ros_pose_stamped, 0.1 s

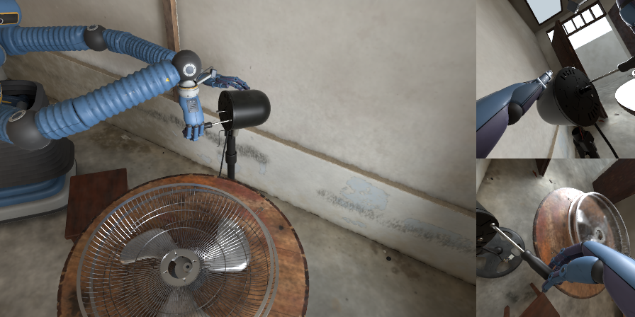R 889 -627 860, -14 40 -91, 12 -90 -42, 20, tips 13 28 144, 25 63 143, 7 63 144, -10 53 137. L 1049 -469 807, 31 -66 -68, -67 36 -65, 18, tips 62 -120 84, 33 -153 119, -17 -153 126, -23 -142 126. Camera 765 -1476 1616, 23 65 -73, 96 -29 5
right_pose: {position: {x: 0.8891, y: -0.6272, z: 0.8595}, orientation: {x: -0.973, y: -0.072, z: 0.058, w: 0.210}}
right_gripper: {position: 0.0200}
right_thumb: {thumb_x: 0.0131, thumb_y: 0.0281, thumb_z: 0.1440}
right_index: {index_x: 0.0246, index_y: 0.0628, index_z: 0.1435}
right_middle: {middle_x: 0.0065, middle_y: 0.0634, middle_z: 0.1438}
right_ring: {ring_x: -0.0098, ring_y: 0.0525, ring_z: 0.1373}
left_pose: {position: {x: 1.0494, y: -0.4686, z: 0.8071}, orientation: {x: 0.402, y: -0.824, z: 0.398, w: 0.008}}
left_gripper: {position: 0.0179}
left_thumb: {thumb_x: 0.0616, thumb_y: -0.1202, thumb_z: 0.0837}
left_index: {index_x: 0.0327, index_y: -0.1533, index_z: 0.1188}
left_middle: {middle_x: -0.0166, middle_y: -0.1529, middle_z: 0.1258}
left_ring: {ring_x: -0.0233, ring_y: -0.1423, ring_z: 0.1261}

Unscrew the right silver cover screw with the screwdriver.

right_pose: {position: {x: 0.8916, y: -0.6246, z: 0.8623}, orientation: {x: -0.992, y: -0.077, z: 0.063, w: 0.075}}
right_gripper: {position: 0.0047}
right_thumb: {thumb_x: 0.0174, thumb_y: 0.0538, thumb_z: 0.1409}
right_index: {index_x: 0.0210, index_y: 0.0420, index_z: 0.1351}
right_middle: {middle_x: 0.0053, middle_y: 0.0505, middle_z: 0.1379}
right_ring: {ring_x: -0.0094, ring_y: 0.0519, ring_z: 0.1371}
left_pose: {position: {x: 1.0404, y: -0.4734, z: 0.7906}, orientation: {x: 0.410, y: -0.833, z: 0.370, w: 0.032}}
left_gripper: {position: 0.0027}
left_thumb: {thumb_x: 0.0615, thumb_y: -0.1208, thumb_z: 0.0835}
left_index: {index_x: 0.0302, index_y: -0.1291, index_z: 0.1350}
left_middle: {middle_x: -0.0206, middle_y: -0.1402, middle_z: 0.1331}
left_ring: {ring_x: -0.0155, ring_y: -0.1306, ring_z: 0.1327}
